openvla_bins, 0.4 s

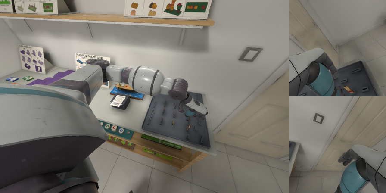R 556 38 166, 0 72 70, 74 -47 49, 119, tips 21 -14 152, 30 130 154, 6 130 155. L 296 145 593, 8 74 67, -99 0 12, 14, tips 21 -34 153, 23 -82 155, 9 -54 93. Base. Head 48 44. Camera 639, 0 -72 -69

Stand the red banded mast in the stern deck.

128 128 128 128 128 128 255 128 128 128 128 128 128 128 128 128 128 136 133 128 128 125 14 128 123 128 129 131 128 128 128 128 128 128 128 128 128
